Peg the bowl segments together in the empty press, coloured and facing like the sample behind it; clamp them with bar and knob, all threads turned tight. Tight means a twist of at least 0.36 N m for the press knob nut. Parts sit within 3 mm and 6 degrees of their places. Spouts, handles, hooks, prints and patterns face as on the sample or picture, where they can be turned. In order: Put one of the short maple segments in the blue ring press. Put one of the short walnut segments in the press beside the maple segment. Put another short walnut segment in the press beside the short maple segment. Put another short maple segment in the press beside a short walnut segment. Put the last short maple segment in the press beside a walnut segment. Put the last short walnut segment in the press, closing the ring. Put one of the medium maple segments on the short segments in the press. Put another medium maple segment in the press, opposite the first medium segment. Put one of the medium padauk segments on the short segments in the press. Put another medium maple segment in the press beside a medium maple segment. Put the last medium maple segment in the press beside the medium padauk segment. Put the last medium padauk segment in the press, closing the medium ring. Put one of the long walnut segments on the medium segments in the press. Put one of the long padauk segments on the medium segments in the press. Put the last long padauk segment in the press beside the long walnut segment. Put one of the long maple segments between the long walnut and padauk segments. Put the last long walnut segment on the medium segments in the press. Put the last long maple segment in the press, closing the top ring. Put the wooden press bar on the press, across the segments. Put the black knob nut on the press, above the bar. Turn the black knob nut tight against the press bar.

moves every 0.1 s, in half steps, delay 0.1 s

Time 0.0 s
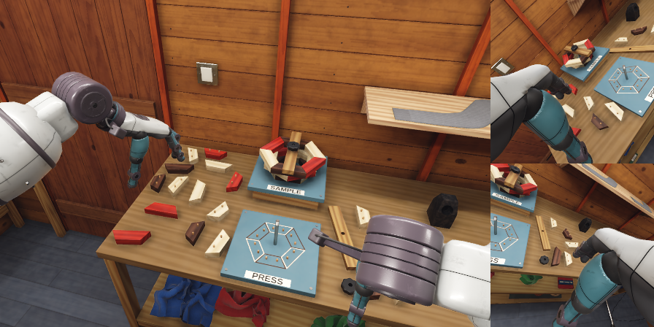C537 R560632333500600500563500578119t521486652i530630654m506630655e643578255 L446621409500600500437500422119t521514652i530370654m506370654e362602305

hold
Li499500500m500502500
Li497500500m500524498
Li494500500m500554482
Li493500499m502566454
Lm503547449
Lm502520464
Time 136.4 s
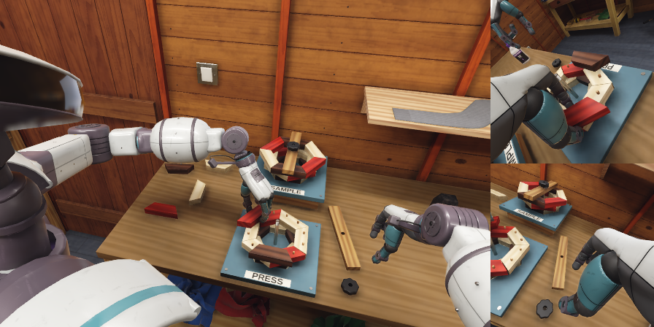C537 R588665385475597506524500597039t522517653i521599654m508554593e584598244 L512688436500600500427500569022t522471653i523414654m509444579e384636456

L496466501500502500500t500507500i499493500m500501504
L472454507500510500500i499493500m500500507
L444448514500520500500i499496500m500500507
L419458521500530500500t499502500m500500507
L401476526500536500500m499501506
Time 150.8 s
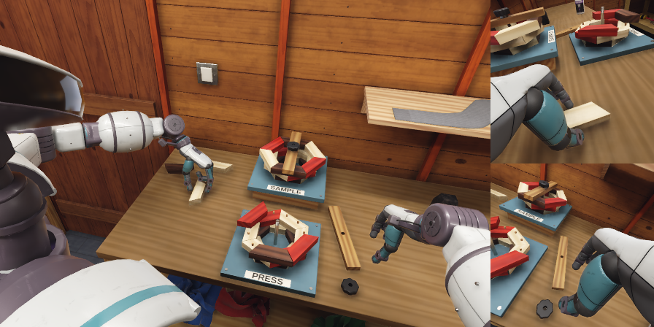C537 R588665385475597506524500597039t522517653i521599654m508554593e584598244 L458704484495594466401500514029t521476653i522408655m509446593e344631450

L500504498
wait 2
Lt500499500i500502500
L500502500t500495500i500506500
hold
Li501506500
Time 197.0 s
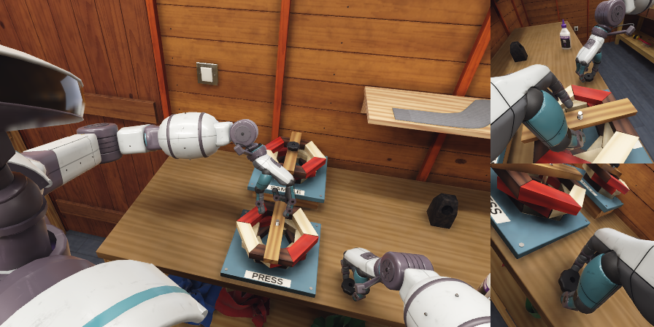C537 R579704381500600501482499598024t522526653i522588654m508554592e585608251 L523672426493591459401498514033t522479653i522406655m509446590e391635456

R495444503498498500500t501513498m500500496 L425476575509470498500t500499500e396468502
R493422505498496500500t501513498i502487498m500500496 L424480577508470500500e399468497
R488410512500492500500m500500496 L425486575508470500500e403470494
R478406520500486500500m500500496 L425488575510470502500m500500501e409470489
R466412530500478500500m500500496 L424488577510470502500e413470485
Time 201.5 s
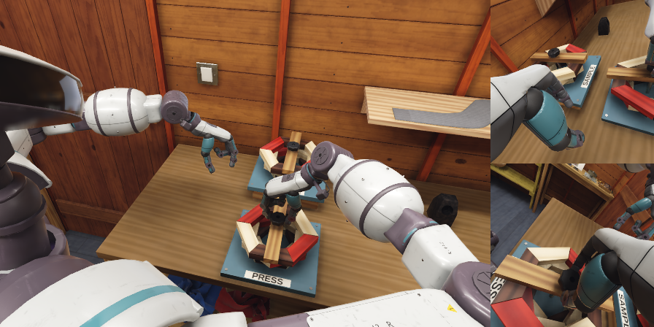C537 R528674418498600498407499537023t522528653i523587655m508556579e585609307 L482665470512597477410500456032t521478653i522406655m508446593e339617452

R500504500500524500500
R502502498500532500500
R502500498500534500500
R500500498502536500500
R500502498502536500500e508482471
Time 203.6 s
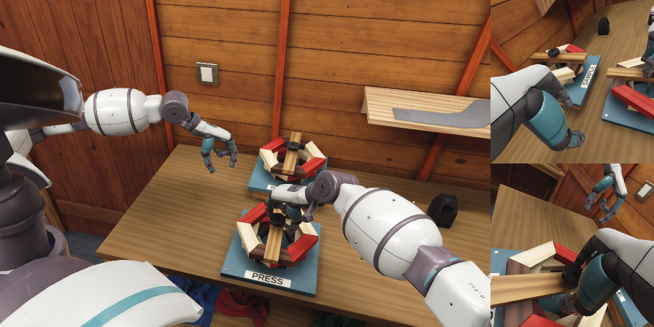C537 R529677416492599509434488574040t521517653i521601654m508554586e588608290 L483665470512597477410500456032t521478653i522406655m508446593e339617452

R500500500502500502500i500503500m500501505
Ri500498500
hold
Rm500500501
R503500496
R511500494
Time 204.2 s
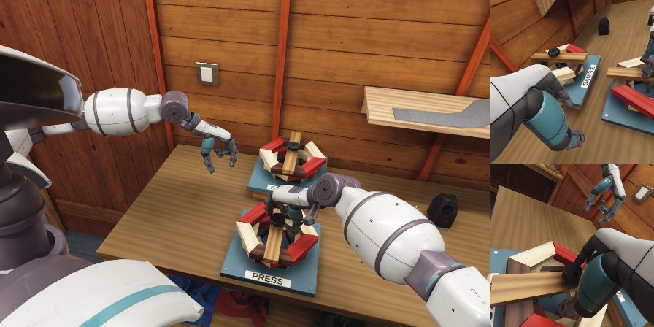C537 R530677416491599510434486574049t521511653i521605654m508555593e588609288 L482665470512597477410500456032t521478653i522406655m508446593e339617452

R531500500
R548500505
R554500492e501496482
R550500475i501497501e504492466
R533500455i501496501
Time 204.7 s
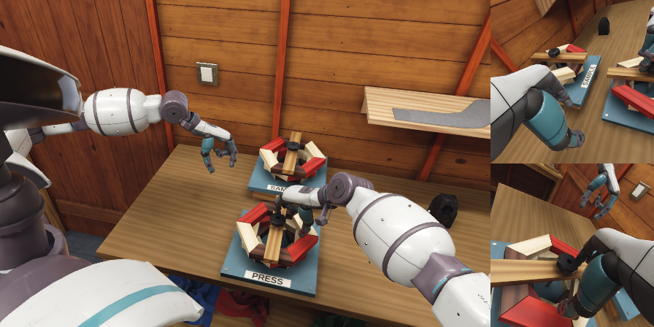C537 R538677415490599510434486573050t521511653i521608654m508555593e588610285 L482665470512597477410500456032t521478653i522406655m508446593e339617452

R511502443i501495501
R484500444
R460500456i502497500
R443500481i502501500
R440500505e500492522
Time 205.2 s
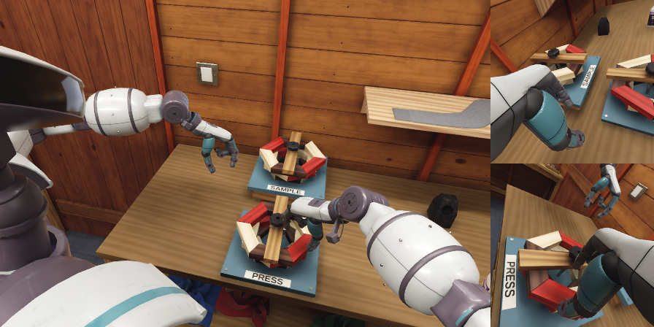C537 R540677403490599511434485574046t521511653i521600655m508555593e588609272 L483665470512597477410500456032t521478653i522406655m508446593e340618452

R447502531i501507500
R464500550i499509500
R491500559i498511499
R517500558i497510499
R538500544i497504499
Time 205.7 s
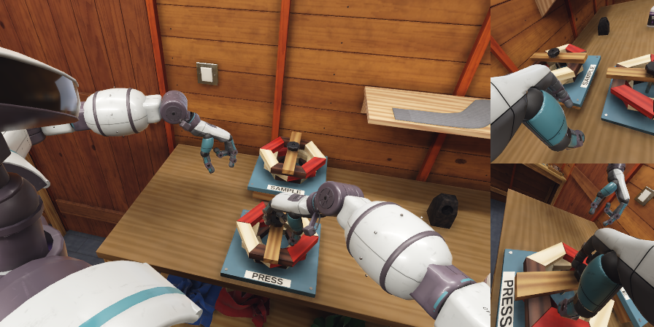C537 R529677410491599510433486573049t521511653i524606655m508555593e588609283 L482665470512597477410500456032t521478653i522406655m508446593e339617452

R551500522i497501500e500500510
R552498496i499498500e503496484
R546498474i500496500e502498466
R529500457i501496500
R508500447i501494501
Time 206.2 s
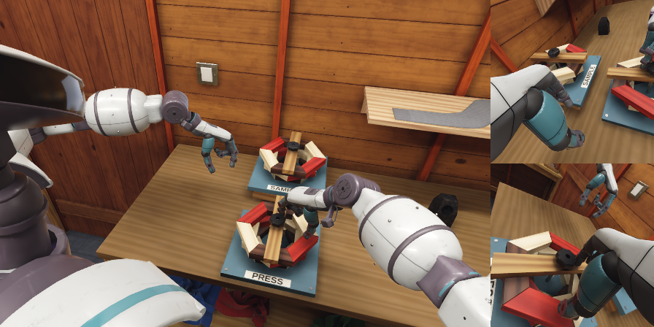C537 R541677413490599510434486574051t521511653i520610654m508555593e588609283 L483665470512597477410500456032t521478653i522406655m508446593e339617452

R484500446i502495501
R460502456i502498501
R443500479
R438500504i501504500e502492521
R445500530i500507500
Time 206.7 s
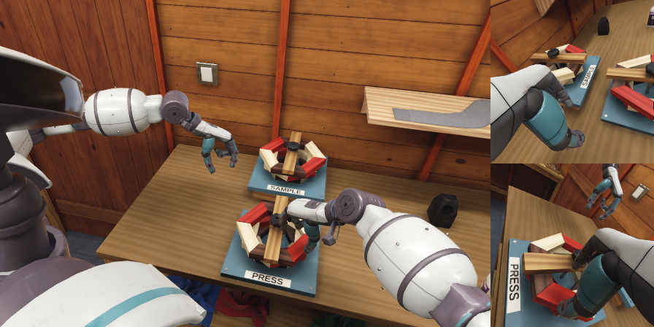C537 R537677402491599511434485574045t521511653i522599655m508555593e588609272 L483665469512597477410500456032t521478653i522406655m508446593e339617452

R462500550i499510500
R491500559i498512499
R517500560i497511499
R538500544i497504499
R551500522e498500510
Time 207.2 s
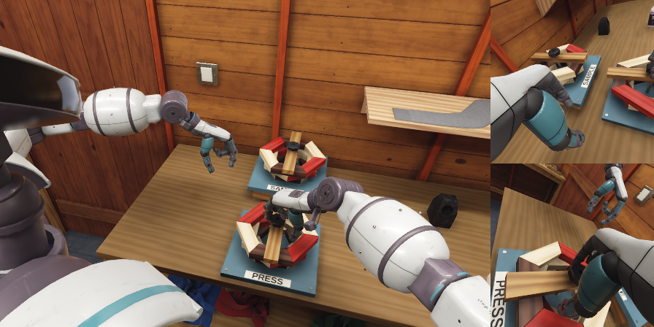C537 R530677413491599510433486573051t521511653i523610654m508555593e588610285 L482665470512597477410500456032t521478653i522406655m508446593e339617452

R552500496i499497500e501496486
R544498474i500495500
R527502454
R508500447i501495501
R484500448i502496501
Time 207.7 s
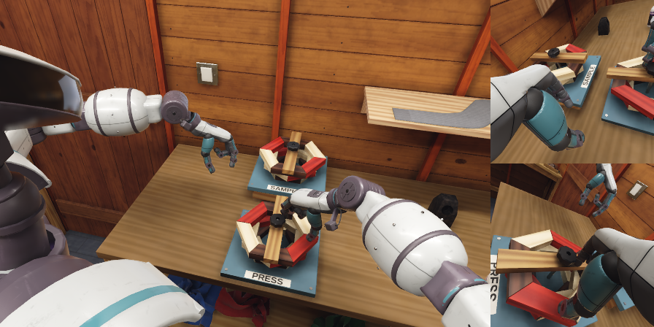C537 R542677411491599511434486574050t521511653i520608654m508555593e588610280 L482665470512597477410500456032t521478653i522406655m508446593e339617452

R460500456i502498501
R441500477e501492496
R436502502i501504500e502492521
R447502531i501507500
R464500550i499510499
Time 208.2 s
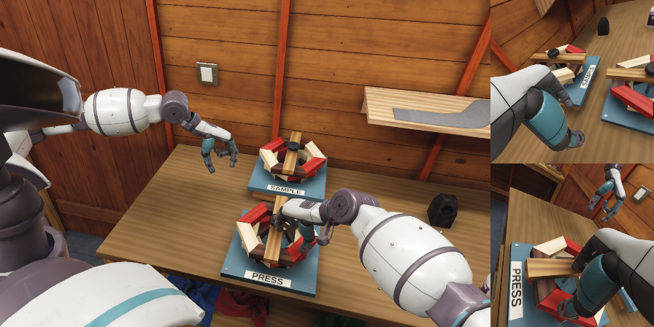C537 R533677402491599511434486574045t521511653i523597655m508555593e588608274 L482664469512597477410500456032t521478653i522406655m508446593e339617452

R491498559i498511499
R513498560i497510499
R513500537i497504499
Ri497500500
Ri499497500
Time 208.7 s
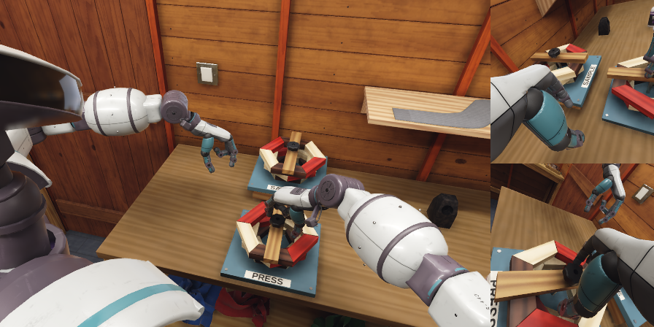C537 R531677415490599510433486573051t521511653i522610654m508555593e588610286 L482665470512597477410500456032t521478653i522406655m508446593e339617452

R498498498i500495501
hold
hold
Ri501498500
R502502502i501498500
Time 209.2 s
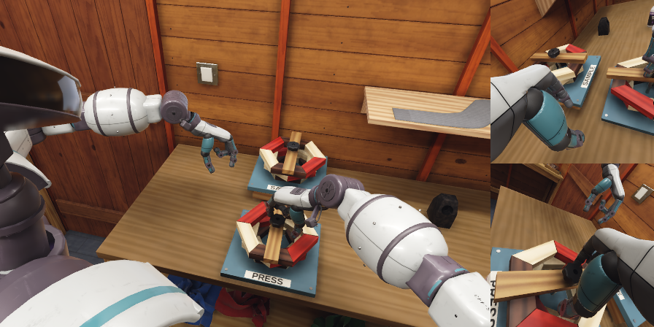C537 R531677414491599510434486574049t521511653i521606655m508555593e588610286 L482665470512597477410500456032t521478653i522406655m508446593e339617452

hold
hold
hold
hold
R523500506i500498500
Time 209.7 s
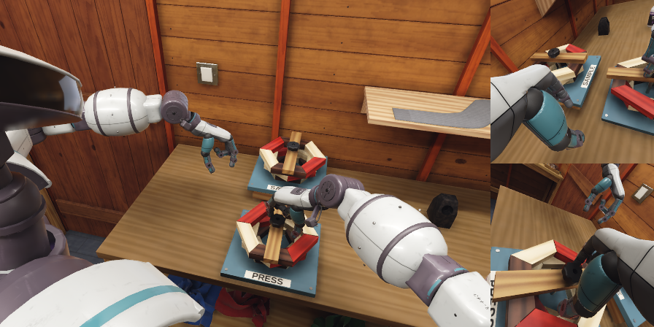C537 R531677415491599510434486574049t521511653i522606655m508555593e588610286 L482665470512597477410500456032t521478653i522406655m508446593e339617452

R547500509e500498498
R554500494e501496484
R550498475
R533500455i500496500
R511500445i501496500
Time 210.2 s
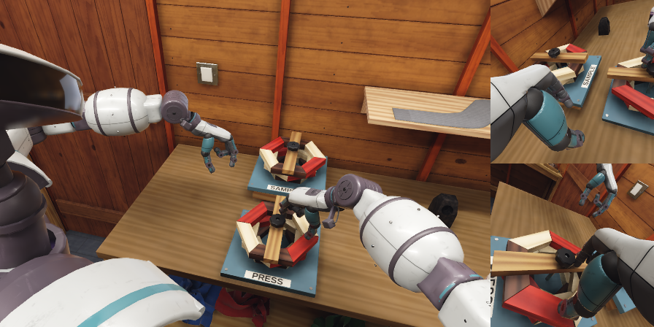C537 R542677413491599511434486574050t521511653i521607654m508555593e588610283 L482665470512597477410500456032t521478653i522406655m508446593e339617452

R484500446i501496500
R460500456i502498500
R443502479e501492494
R440502503i501504500e502492521
R450502529i500508500
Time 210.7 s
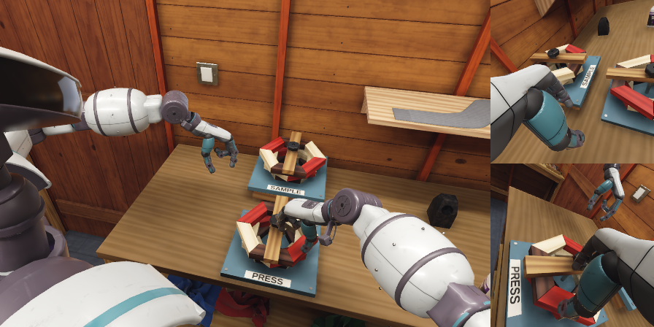C537 R535677402491599511434486574044t521511653i522597654m508555593e588609272 L483665469512597477410500456032t521478653i522406655m508446593e340617452

R464500550i499511500
R490498561i498512500
R517498562i497512500
R538502544i496505500
R551502522i497501500e498500508
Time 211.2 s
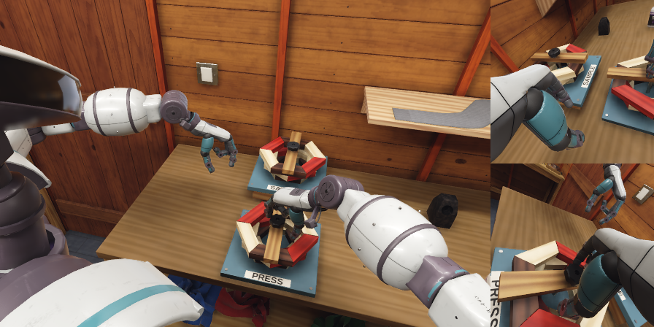C537 R531677415490599510433486573051t521511653i522610654m508555593e588610285 L482665470512597477410500456032t521478653i522406655m508446593e339617452

R552498494i499496500e501494484
R546496472i501495500
R529500455
R508502447i502495500
R484502448
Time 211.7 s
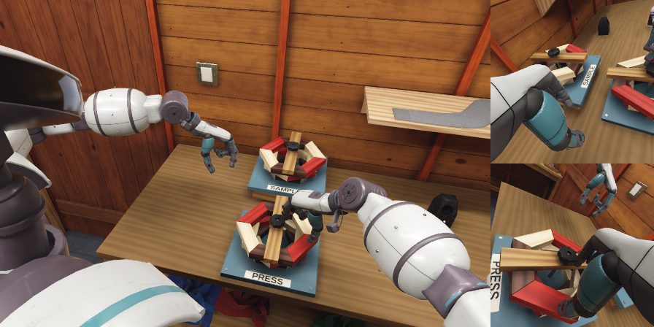C537 R543677410491599511434486574050t521511653i520607654m508555593e588610280 L482665470512597477410500456032t521478653i522406655m508446593e339617452

R460502456
R443500477i502502501e501492496
R436500502i501504501
R445500530i500507500
R462502550i499511500
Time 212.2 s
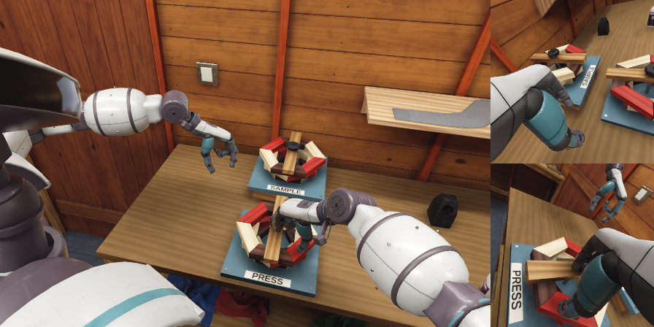C537 R532677403491599511434486574045t521511653i523597655m508555593e588609273 L482664469512597477410500456032t521478653i522406655m508446593e339617452

R490500561i498511500
R517500560i497510499
R540500546i497506499e498498530
R550500524i497502499
R552498496i499497500
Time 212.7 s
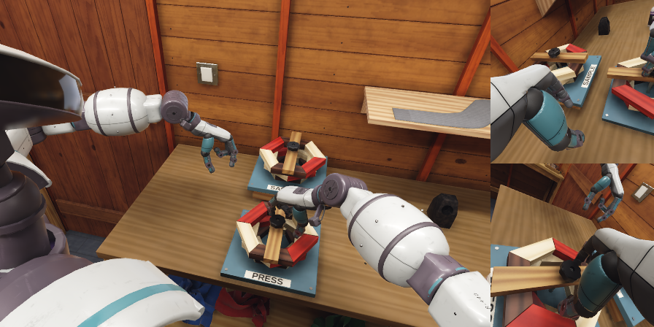C537 R534677416490599510433486573051t521511653i522610654m508555593e588610286 L482665470512597477410500456032t521478653i522406655m508446593e339617452

R545498478i500495500
R536498484
R518500503 L500500500
R483502525
R450502535e498494544
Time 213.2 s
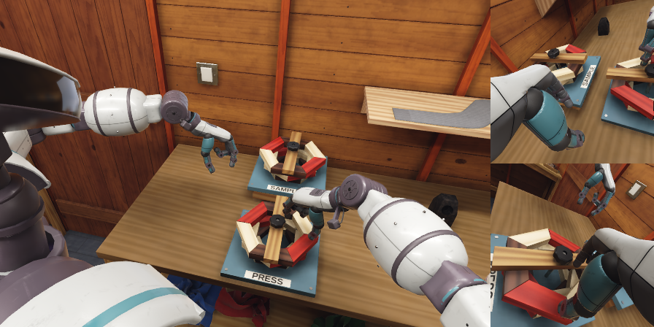C537 R543677414490599511434486574049t521511653i521606654m508555593e588611282 L482665470512597477410500456032t521478653i522406655m508446593e339617452

R431500517
R432498493
R456498485
hold
hold
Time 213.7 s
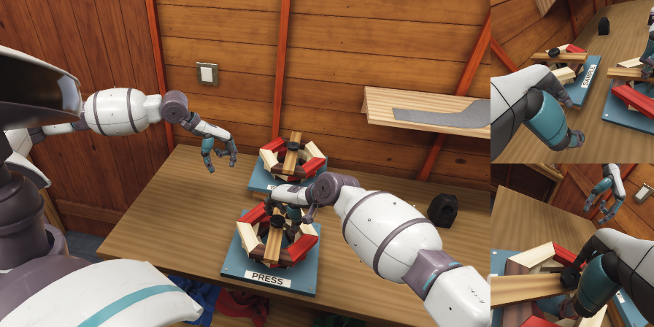C537 R529677416491599511434486574049t521511653i521605654m508555593e587610288 L482665470512597477410500456032t521478653i522406655m508446593e339617452

hold
hold
hold
R498498498
hold
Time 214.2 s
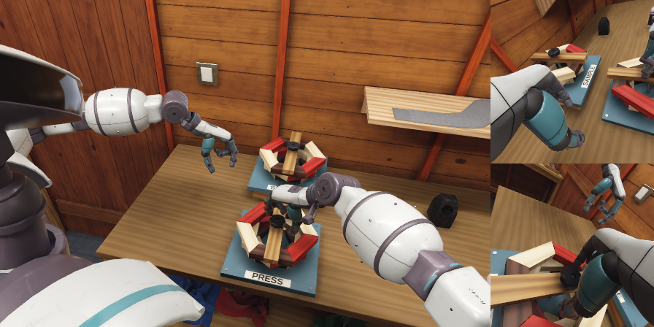C537 R529677417491599510434486574049t521511653i521605654m508555593e588610288 L482665470512597477410500456032t521478653i522406655m508446593e339617452

hold
hold
R497500504496496497500t500502500i500497500
R495498505493490495500t500505500i500494500
R493496507492482490500
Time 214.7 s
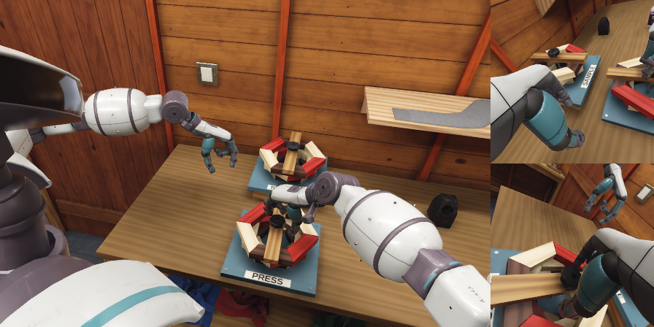C537 R529677416492599509432488572047t521512653i521604654m508555593e587610289 L483665470512597477410500456032t521478653i522406655m508446593e340617452

R492496509488478488500t500505500i500495500
R494496509490482488500t500504500i500496500
R495498507494486491500t501500500i500499500
Rt501505500i501494500m500500498
Rt500502500i500499500m500499500
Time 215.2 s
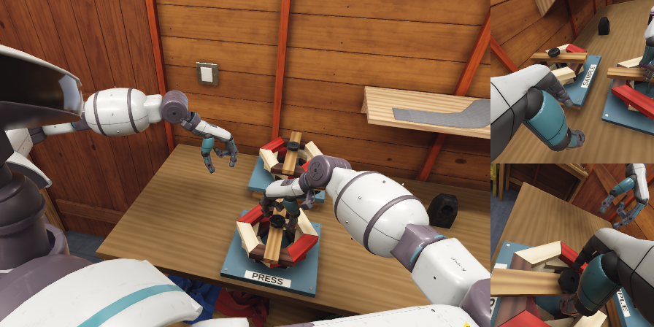C537 R528676418500600500421500561039t521517653i521598654m508555593e586607299 L482665470512597477410500456032t521478653i522406655m508446593e340617452

Rt500504500i500496500m500500499
Rt500499500i500502500m500500501
Rt500501500i500499500
Rt500504500i500496500
R500502500i500496500
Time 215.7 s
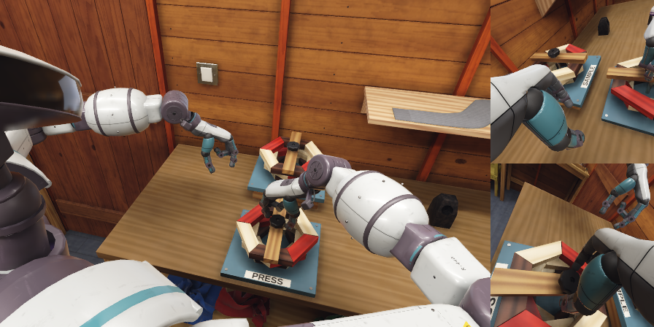C537 R528676418500600500421500561034t521520653i522595654m508554593e586607300 L482665470512597477410500456032t521478653i522406655m508446593e339617452

Rt500505500i500496500
Rt500504500i500496500
Rt500504500
Rt500504500i500496500
Rt500504500i500501500
Rt500509498i501491498m500500499
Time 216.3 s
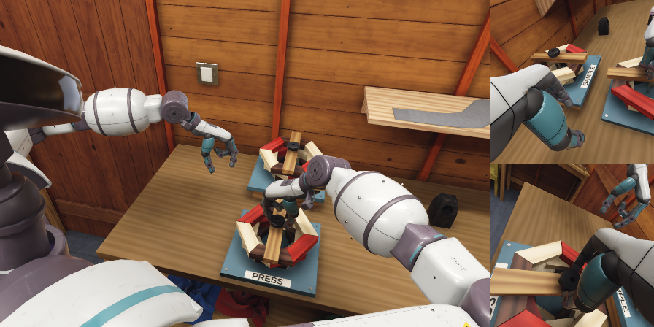C537 R528677418500600500421500561024t521527653i522589655m509554593e586607300 L482665470512597477410500456032t521478653i522406655m508446593e339617452

R500500500498504500500t502520495i503480495m500499496
R500500500500512500500t502528492i504472492e503488496
R500498500500520500500m500500496
R500498500500528500500t503528492i504473492m500500496
R500498500500534500500t505528492m500500496
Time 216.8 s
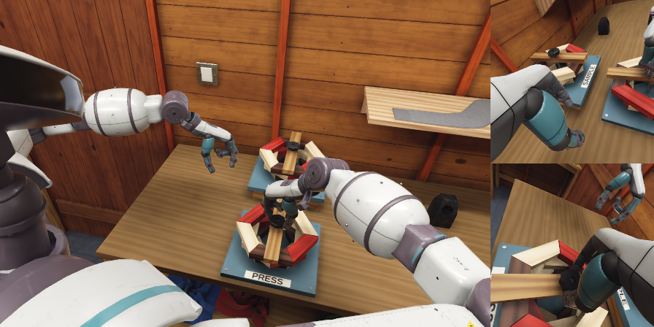C537 R528677418500600500428500569021t519529653i522587654m509554588e587606299 L482665470512597477410500456032t521478653i522406655m508446593e340618452

R502500500502538500500m500500496
R502500500502538498500
R502498500500538498500i504473493m500500496e502484488
R502498500500536500500
R502498500500532500500t508528492m500501497
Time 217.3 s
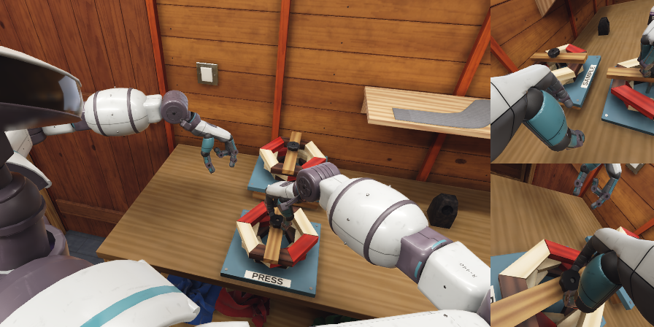C537 R527677418500600500455500589021t518529653i523587654m509554582e588602295 L482665470512597477410500456032t521478653i522406655m508446593e339617452

R502500500500526500500
R502500500500518498500
Rt509529492m500501498
R502500498500504500500
hold
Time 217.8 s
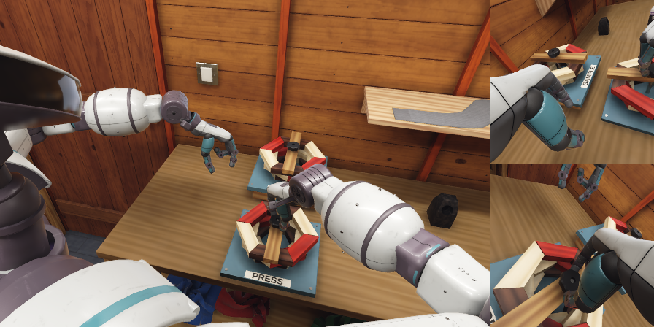C537 R527677418500600500469500595022t518529653i523586654m509555579e588603293 L482665470512597477410500456032t521478653i522406655m508446593e339617452

hold
R502500500500504500500
R502500500500510500500t510529492i503474492
R502500498498518498500
R502500498498524498500e500498502
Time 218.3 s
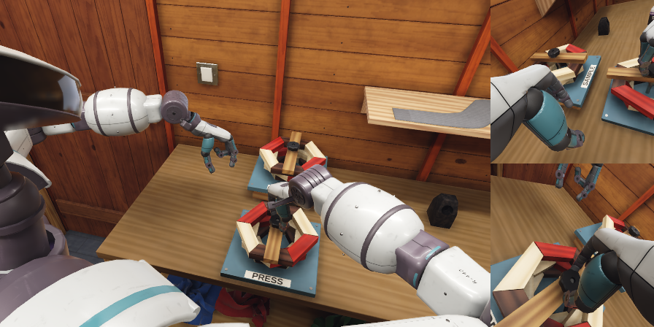C537 R528677417499600500474499597022t519529653i523587654m509556578e588603293 L482665470512597477410500456032t521478653i522406655m508446593e339617452

R502500498500530500500
R502500498500534500500
R502500498500532500500
R502500498500528498500t511529492
R502500498500522498500
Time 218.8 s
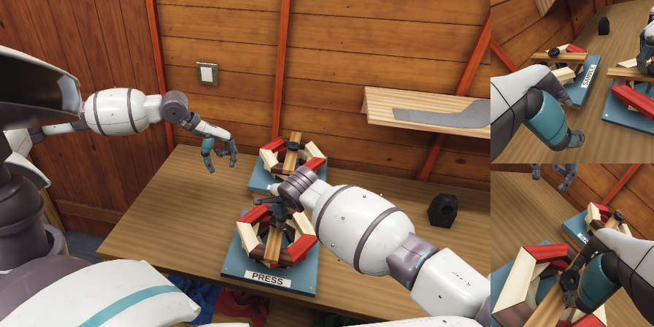C537 R528677417499600500499500600022t518529653i523586654m509556578e587605293 L482665470512597477410500456032t521478653i522406655m508446593e339617452

R502500498500516500500
hold
Rt513529492
hold
hold
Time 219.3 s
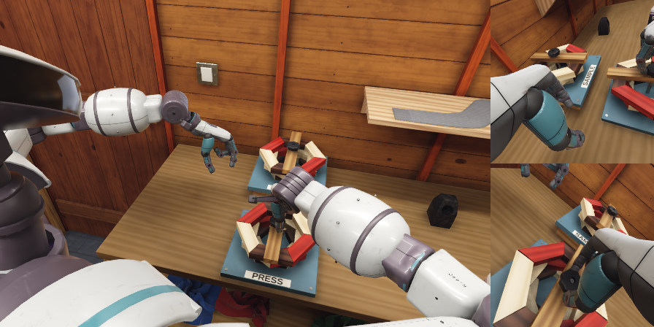C537 R528677417499600501507499600022t518529653i523586654m509556578e587607294 L482665470512597477410500456032t521478653i522406655m508446593e339617452

R502500498498508498500
R502498498498516500500
R500498498500526500500e500502512
R501500496500534500500
R501498496500538498500t514530492i503475493
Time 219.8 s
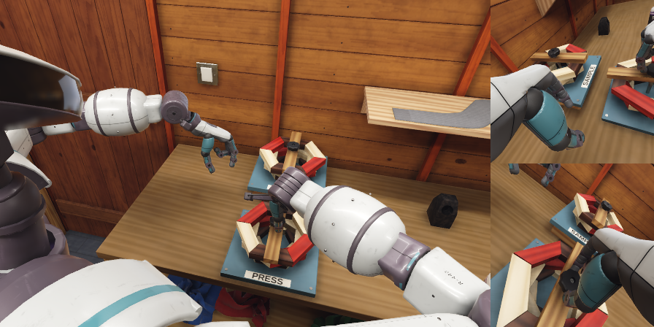C537 R528677417500600500519500598022t519529653i523586654m509556578e587607295 L482665470512597477410500456032t521478653i522406655m508446593e339617452

R500498498500538498500
R500500498500530500500
R500500498498520500500
R501500496498512498500
Rt516529491
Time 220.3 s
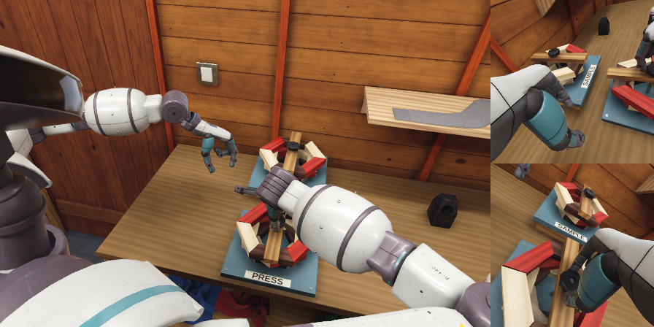C537 R528677417500600500540500591022t518529653i524587655m509556578e586610300 L482665470512597477410500456032t521478653i522406655m508446593e339617452

hold
hold
R502500498498510500500t517529491
R500500498498516500500
R500500498500522500500e496500520
R501498496500530500500t518529491
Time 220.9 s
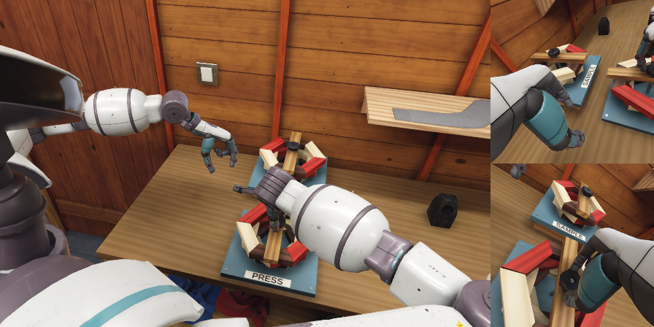C537 R528677417500600500544500590022t518529653i524587655m509556578e586610301 L482665470512597477410500456032t521478653i522406655m508446593e339617452

R501498496498534500500
R500500498498532500500
R500500498498526500500
R500498498498520500500
hold
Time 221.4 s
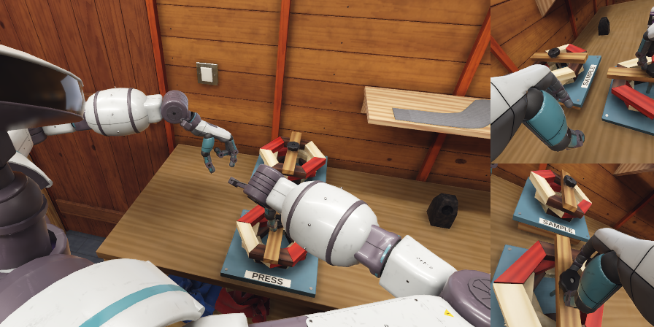C537 R528677417500600500562500578022t517529652i525587655m509556578e584612306 L482665470512597477410500456032t521478653i522406655m508446593e339618452

hold
R500500498500496500500t514523495i501480495
R500500498500486500500t505508499i499493499
R500500498498490500500t499500500i500501500
Rt499499500
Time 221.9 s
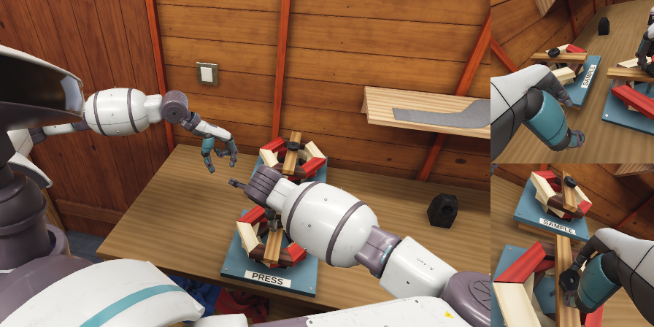C537 R528677417500600501559499581022t518529653i525587655m509556578e585612305 L482665470512597477410500456032t521478653i522406655m508446593e339618452

hold
Rt500499500i500500499
Rt500497500i500502500
R500498498t501492500i498507500m500499504
R498486500t503490500i497511500m500498508e500486500
